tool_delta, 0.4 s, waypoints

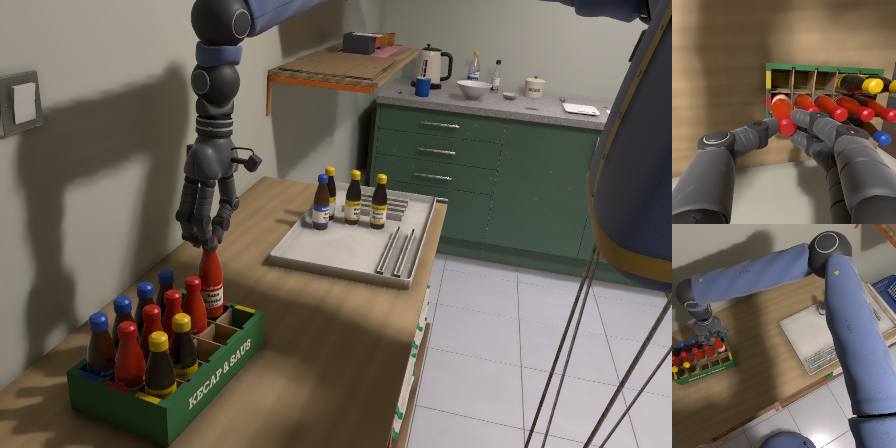R -187 442 951, -3 100 -8, -39 -8 -92, 13, tips 0 -18 176, 15 18 178, -15 18 177. Base. Camera 663, 3 39 92, 100 -7 0

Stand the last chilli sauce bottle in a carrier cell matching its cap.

R500495549500500500487t500525488i500478491m500480491 B500500500
